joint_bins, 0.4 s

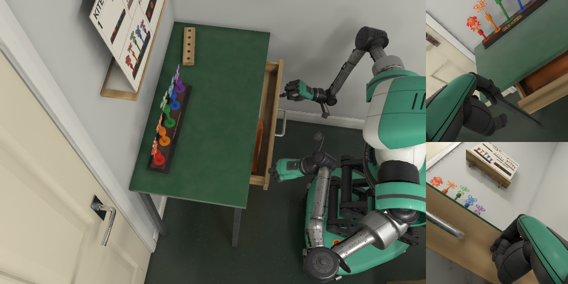R joints 62 76 -121 98 92 88 -17, 445 -375 696, 92 11 -37, 37 3 93, 0, tips 21 44 81, 17 49 125, 6 44 74, -10 41 66, -23 38 59. L joints 99 47 -88 141 45 -94 94, 426 69 855, 8 -1 -100, -100 -2 -8, 24, tips 15 -27 124, 24 -66 125, 6 -66 125, -10 -40 66, -21 -39 60. Torso joints 148. Base. Camera 548 682 2293, 9 -44 -89, -99 -16 -2

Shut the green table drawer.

127 112 139 116 147 130 119 0 128 128 128 128 128 128 128 128 128 128 128 128 128 128 128 128 128 128 128 128 128 128 63 128 128 128 128 128 128 128 128 128 128 128 128 128 128 128 128 128 128 128
